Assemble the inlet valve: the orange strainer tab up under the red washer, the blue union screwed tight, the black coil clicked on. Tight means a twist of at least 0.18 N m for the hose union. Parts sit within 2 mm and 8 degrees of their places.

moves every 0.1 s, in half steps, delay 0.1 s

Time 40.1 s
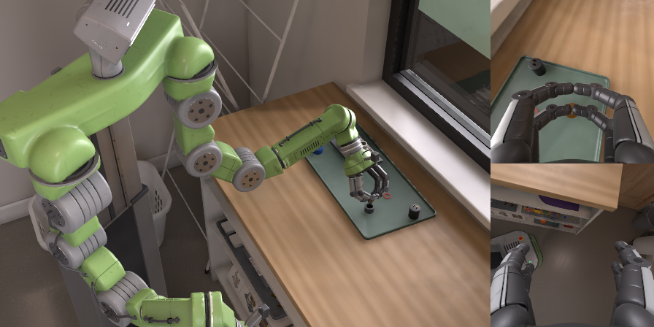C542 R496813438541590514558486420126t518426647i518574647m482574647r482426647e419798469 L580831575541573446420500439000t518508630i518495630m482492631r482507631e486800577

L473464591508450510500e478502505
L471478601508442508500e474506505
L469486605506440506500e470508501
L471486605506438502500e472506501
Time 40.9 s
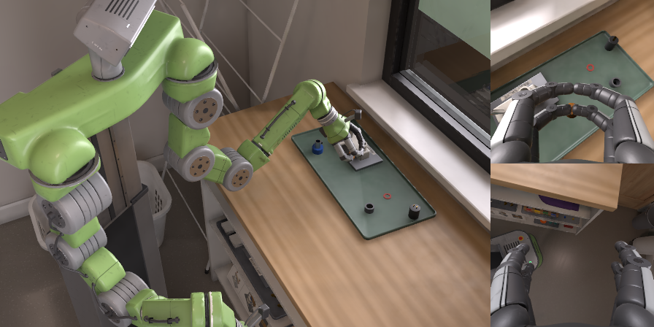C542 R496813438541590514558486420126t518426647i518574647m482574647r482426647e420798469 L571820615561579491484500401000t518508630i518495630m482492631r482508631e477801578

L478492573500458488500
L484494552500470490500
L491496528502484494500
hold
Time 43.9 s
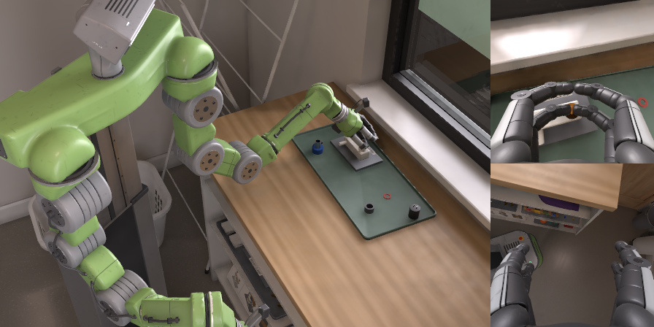C542 R496813438541590514558486420126t518426647i518574647m482574647r482426647e419797469 L584826637567573512517500401000t518509630i518494630m482492631r482508631e483800584

Lt500506500m500492500r500508500
Lm500497500
hold
hold
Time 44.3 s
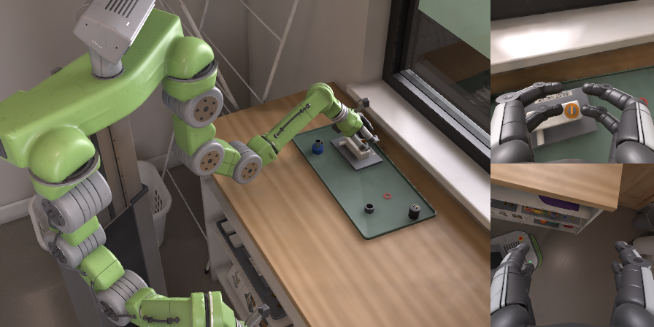C542 R496813438541590514558486420126t518426647i518574647m482574647r482426647e419797469 L584826637567573512517500401026t518521631i518479631m482479630r482521630e483800584

hold
L496494500
L496476500
L498460494502502502500
L503462474510514514500
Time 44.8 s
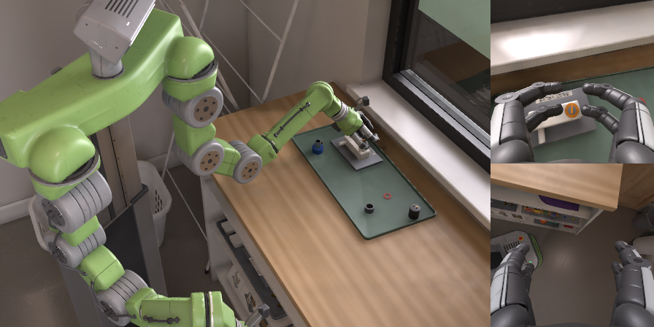C542 R496813438541590514558486420126t518426647i518574647m482574647r482426647e419797469 L584824637567573512517500401026t518521631i518479631m482479631r482521630e483800584

L507482450515528530500
L512506432519538541500
L514526426521542545500
L512536422519546547500
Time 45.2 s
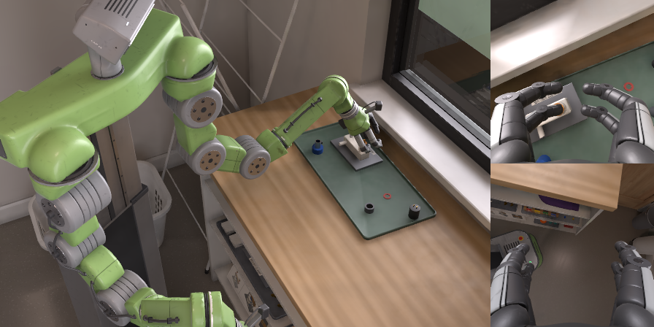C542 R496813438541590514558486420126t518426647i518574647m482574647r482426647e419797469 L586822626552585509495513401026t518521631i518479631m482479631r482521630e490795584

L510538422515550544500
L510538422511552544500
L512538424507552542500
L512534428503548540500
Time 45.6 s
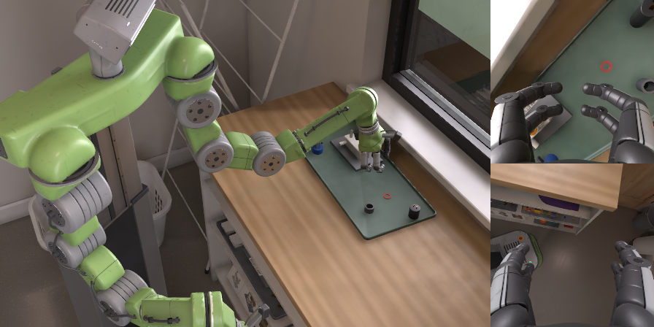C542 R496813438541590514558486420126t518426647i518574647m482574647r482426647e419797469 L588830612529596505462517409026t518521631i518479631m482479631r482521630e500790581

L510532434499544536500
L508524446497536528500
L505516462497526520500
L501506482
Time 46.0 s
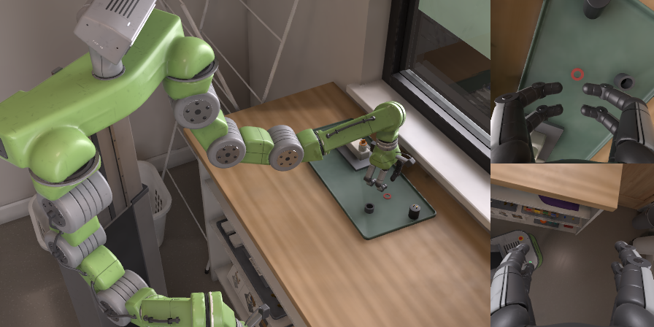C542 R496813438541590514558486420126t518426647i518574647m482574647r482426647e419797469 L590837599505600501433504426026t518521631i518479631m482479631r482521630e512783579

L498500494500504502500
hold
hold
L498514500
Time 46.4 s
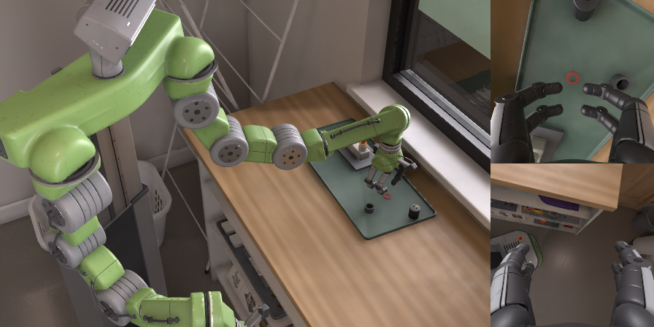C542 R496813438541590514558486420126t518426647i518574647m482574647r482426647e419797469 L590839597500600500428500431026t518521631i518479631m482479631r482521630e515781578

L498530498
L496536498498500500500
L496530500
L496524500
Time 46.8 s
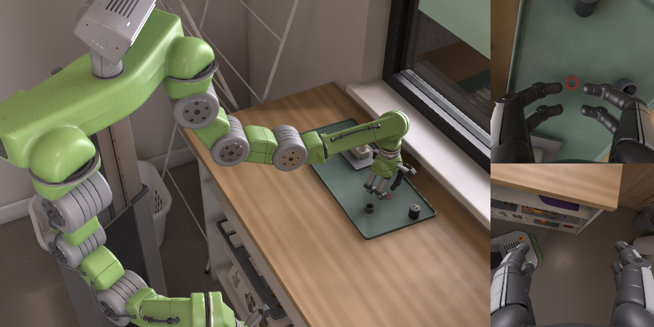C542 R496813438541590514558486420126t518426647i518574647m482574647r482426647e419797469 L590844596500600500428500430026t518521631i518479631m482479631r482521630e515783578

L496518500
L498508500
hold
hold
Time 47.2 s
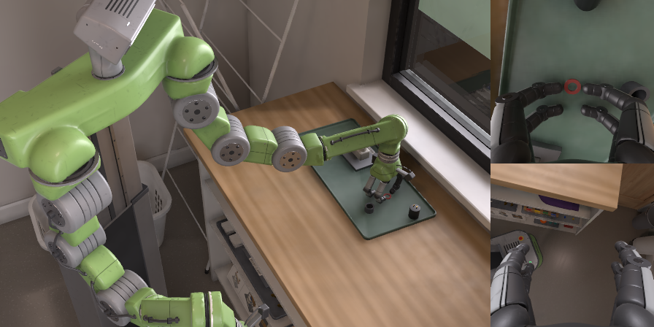C542 R496813438541590514558486420126t518426647i518574647m482574647r482426647e419797469 L590848596500600500428500430026t518521631i518479631m482479630r482521630e515784578

hold
Lt500493500i500505500m500505500r500495500
hold
Li500505500
Lt500502500i500501500m500505500r500495500
Lm500505500r500495500
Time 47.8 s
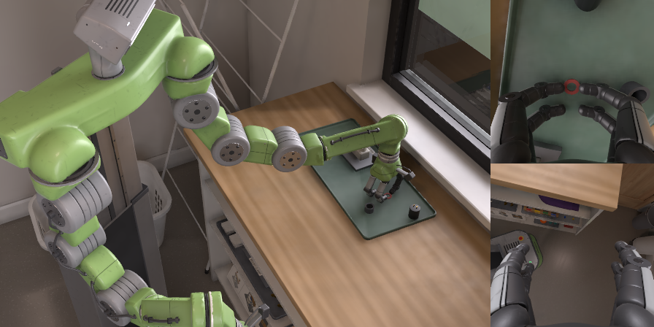C542 R496813438541590514558486420126t518426647i518574647m482574647r482426647e419797469 L590848597500600500428500430018t518516631i518482631m482483630r482517630e515784578

Lm500505500r500495500
Lm500505500r500495500
Lm500505500r500495500
Lm500505500r500495500
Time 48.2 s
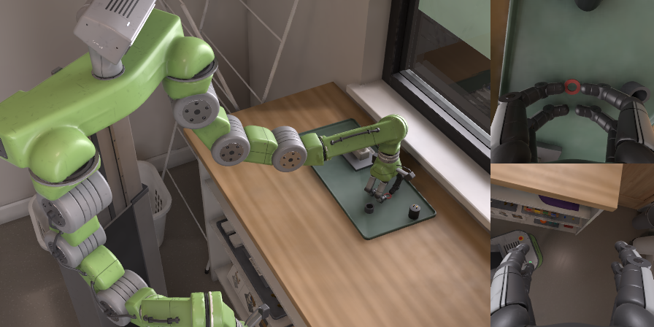C542 R496813438541590514558486420126t518426647i518574647m482574647r482426647e419797469 L590848597500600499428500430020t518518631i518482630m482489630r482512630e515784578

Lm500505500r500495500
Lm500504500r500495500
Lt500496499i500504499m500502499r500498499
Lt500494498i500506498m500505497r500495497
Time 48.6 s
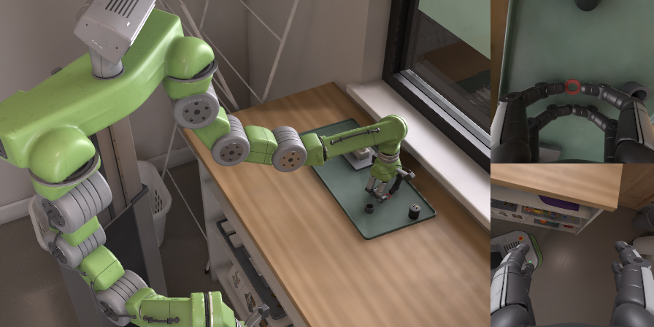C542 R496813438541590514558486420126t518426647i518574647m482574647r482426647e419797469 L590848596500600500428500430019t518518631i518483631m482493631r482507631e515784578

Li500506498
hold
Li500507497
L498496500
L498488500t500495498
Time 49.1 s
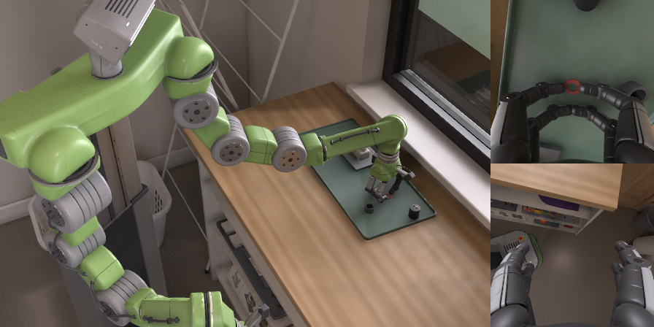C542 R496813438541590514558486420126t518426647i518574647m482574647r482426647e419797469 L590848596500600499428500430018t518517631i518483631m482494630r482506630e515784578

L498478500
L498470500
L496460500
L496442502
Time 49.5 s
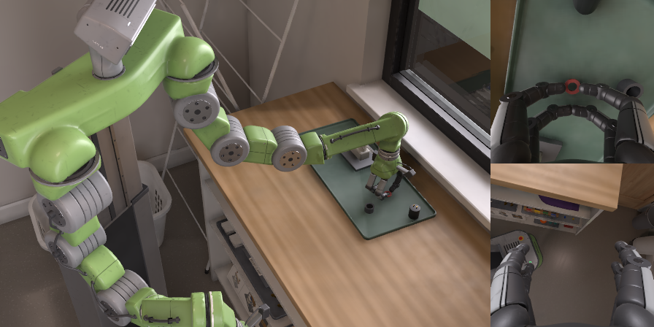C542 R496813438541590514558486420126t518426647i518574647m482574647r482426647e419797469 L590844596500600500428500430017t518516631i518483631m482494630r482506630e514783578

L491434524502508496500
L480440555502522492500
L474452583504532488500
L469460597504536484500
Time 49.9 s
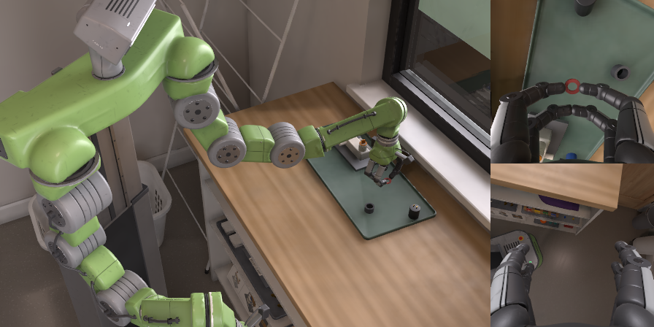C542 R496813438541590514558486420126t518426647i518574647m482574647r482426647e419797469 L588833602503600501424503435017t518516631i518483631m482494630r482506630e513781580

L467466603506536484500
L467468603508536484500
L469476597510536484500
L471486591510534486500
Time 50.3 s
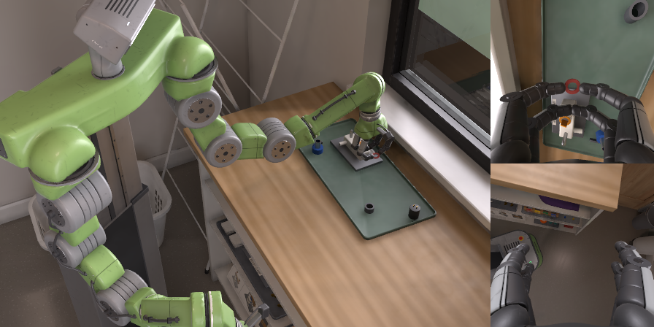C542 R496813438541590514558486420126t518426647i518574647m482574647r482426647e419797469 L583826622515599502411515457017t518516631i518483631m482494630r482506630e506783588

L474498577508528488500
L480504559508522490500
L487508536506514494500
hold
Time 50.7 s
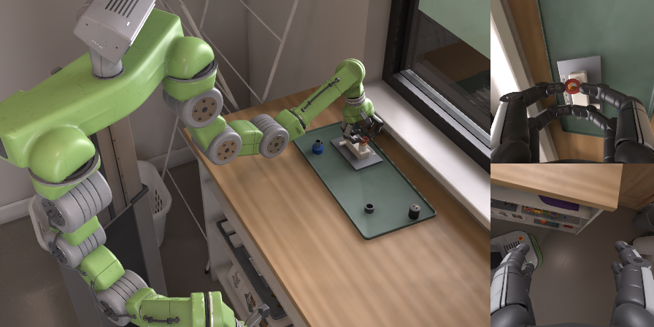C542 R496813438541590514558486420126t518426647i518574647m482574647r482426647e419797469 L578825639524597504406525478017t518516631i518483631m482494630r482506630e502785594

L496498502
hold
hold
hold
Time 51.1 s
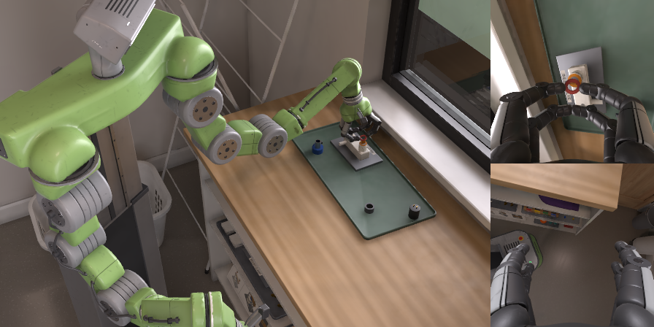C542 R496813438541590514558486420126t518426647i518574647m482574647r482426647e419797469 L578825641525597504405526480017t518516631i518483631m482494630r482506630e501786595

L498502500
L498504500
L500504498
L502504498
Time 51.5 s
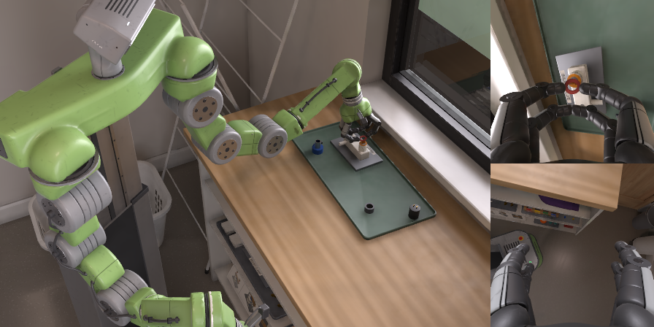C542 R496813438541590514558486420126t518426647i518574647m482574647r482426647e419797469 L578826641525597505405526480017t518516631i518483631m482494630r482506630e501786595

L502506500
L502506500498500504500
L500506500498500514500
L500504500495500524500
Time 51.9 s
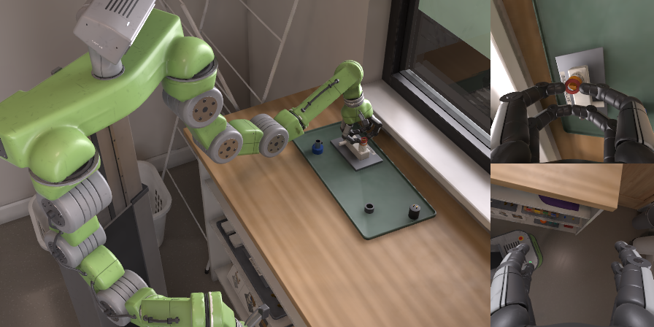C542 R496813438541590514558486420126t518426647i518574647m482574647r482426647e419797469 L579828641523597504405523480017t518516631i518483631m482494630r482506630e502786595

L500506500495500530500
L500506500495500530500
L498506500497500522500
L496504498498500512500
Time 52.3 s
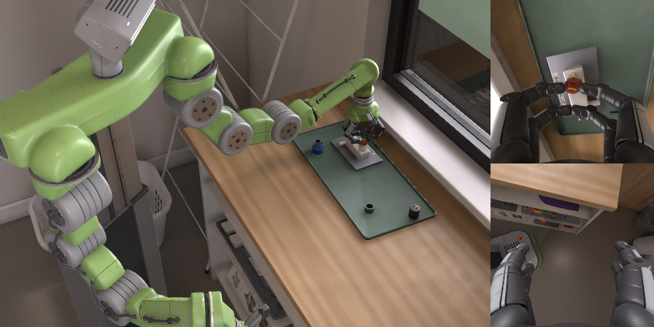C542 R496813438541590514558486420126t518426647i518574647m482574647r482426647e419797469 L579830641503600500402503480017t518516631i518483631m482494630r482506630e511777599

L496502498
hold
hold
hold
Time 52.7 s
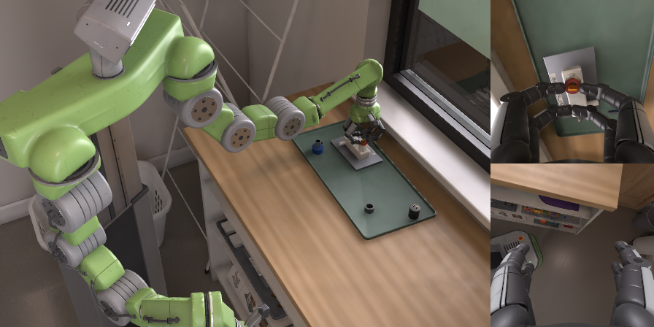C542 R496813438541590514558486420126t518426647i518574647m482574647r482426647e419797469 L579830641500600500402500480017t518516631i518483631m482494630r482506630e514774600

Lt500496498i500505498m500504498r500496498
Lt500499499i500502499m500501499r500499499
Lt500501500i500499500m500499500r500501500
Lt500502500
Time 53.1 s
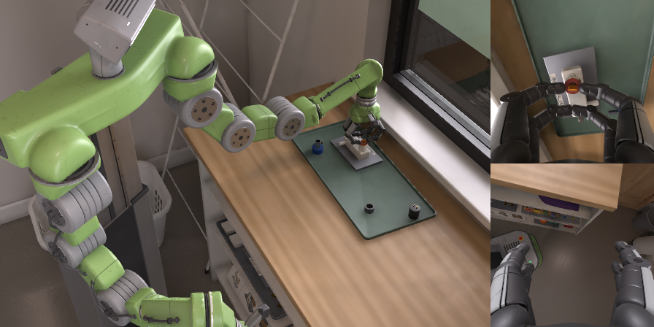C542 R496813438541590514558486420126t518426647i518574647m482574647r482426647e419797469 L579830641500600500402500480017t518517631i518483631m482493630r482507630e513775599

Lt500503500i500497500m500498500r500502500
Lt500505500i500493500m500489500r500510500
Lt500505500i500492500m500486500r500514500
Lt500502500i500496500
Li500500499
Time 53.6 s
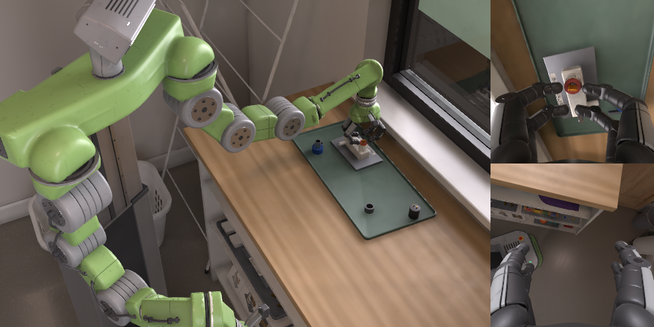C542 R496813438541590514558486420126t518426647i518574647m482574647r482426647e419797469 L579831641500600500402500480025t518520631i518479631m482488630r482512630e513775599

Li500502500
L496494500i500502500
L496476500
L496458500
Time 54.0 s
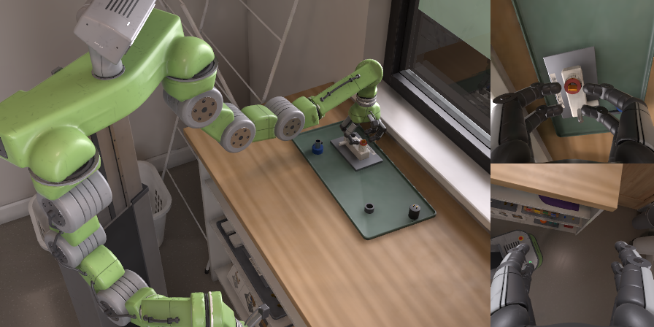C542 R496813438541590514558486420126t518426647i518574647m482574647r482426647e419797469 L579830641500600500402500480028t518522631i518478631m482479630r482521630e513775599

L498448500
L498454500
L498470500
hold
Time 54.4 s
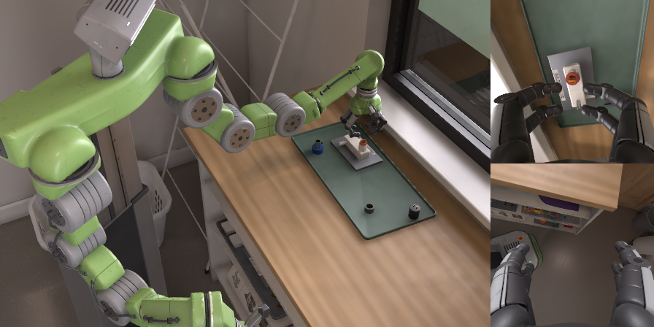C542 R496813438541590514558486420126t518426647i518574647m482574647r482426647e419797469 L579822641500600500402500479027t518522631i518478631m482479630r482522630e514771600

hold
hold
hold
Lt500506506i500494506m500494506r500506506
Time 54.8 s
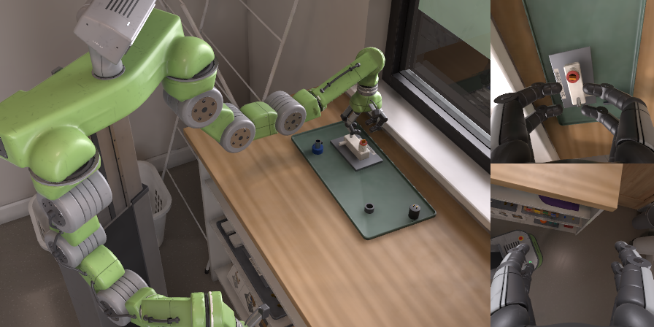C542 R496813438541590514558486420126t518426647i518574647m482574647r482426647e419797469 L579821641500600500402500479027t518522631i518478631m482479630r482522630e514770600

Lt500520513i500478515m500478515r500522515
Lt500538516i500460517m500459517r500540517
Lt500543510i500456510m500455510r500545510
Lt500529503i500468501
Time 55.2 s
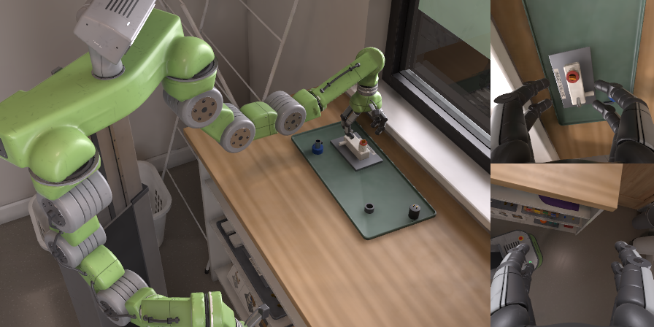C542 R496813438541590514558486420126t518426647i518574647m482574647r482426647e419797469 L579821641500600500402500480084t518549647i518449648m482449648r482550648e514770600

Lt500517498i500485498m500485498
hold
Lt500504499r500501499
L494494498t500495500i500503500m500502500r500498500
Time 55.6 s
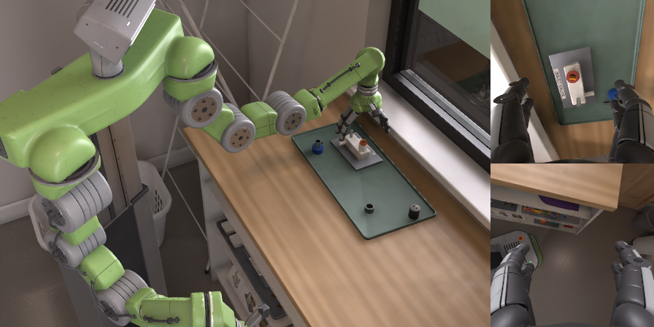C542 R496813438541590514558486420126t518426647i518574647m482574647r482426647e419797469 L579821641500600500402500480126t518574646i518426647m482427647r482573647e514770600

L486482500t500487501i500508500m500508500r500492500
L470470503t500487500i500512500m500512500r500489500
L440474510500502500500t500490500i500511500m500511500r500490500
L412486515500504500500t500494499i500511499m500511499r500490499
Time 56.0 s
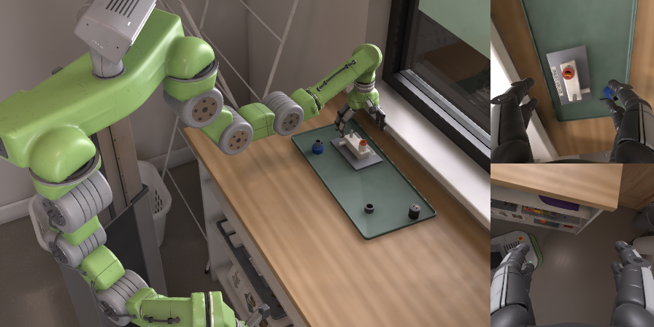C542 R496813438541590514558486420126t518426647i518574647m482574647r482426647e419797469 L575817641500600500402500480109t518561647i518436647m482436647r482564647e512770600

L393504519500506500500t500496500i500511500m500511500r500490500
L391520519t500496500i500511500m500511500r500490500
L408544515498504502500t500495500i500512500m500512500r500489500
L432562512t500493500i500512500m500511500r500489500
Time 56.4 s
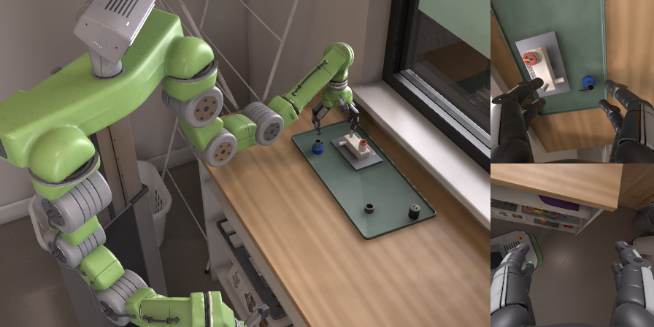C542 R496813438541590514558486420126t518426647i518574647m482574647r482426647e419797469 L555819645502600500401502483090t518555647i518449647m482449647r482552647e499777597

L456562507500502504500t500492500i500512500m500512500r500489500
L472548503t500492500i500512500m500512500r500489500
L484524502t500492500i500512500m500512500r500488500
Lt500492500i500512500m500512500r500488500
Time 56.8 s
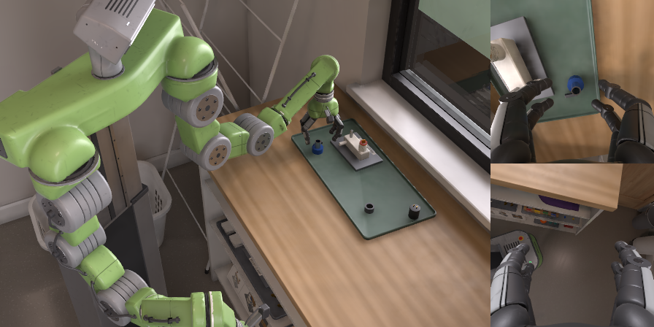C542 R497813438541590514558486420126t518426647i518574647m482574647r482426647e419797469 L547830646500600500401500484066t518546647i518463647m482463647r482539647e492785596

L494498500t500491500i500511500m500511500r500488500
Lt500488500i500505500m500505500r500494500
Lt500488500i500504500m500504500r500494500
Lt500488500m500502500r500496500
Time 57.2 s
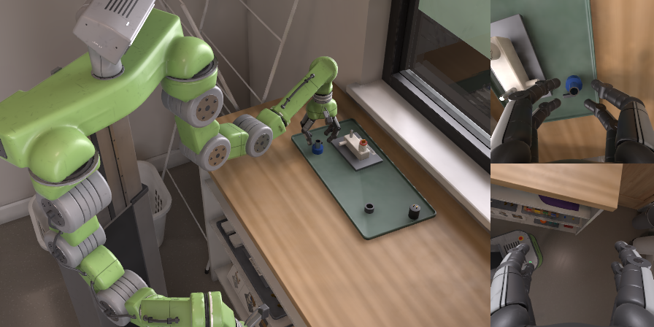C542 R496813438541590514558486420126t518426647i518574647m482574647r482426647e419797469 L546830646500600500401500484046t518536647i518474647m482474647r482528647e491786595

Lt500498499i500507498m500507498r500492498
Lt500496498i500510497m500510497r500489497
L498500500t500498500i500501500m500501500r500498500
L494516504t500494499i500503499m500503499r500497499
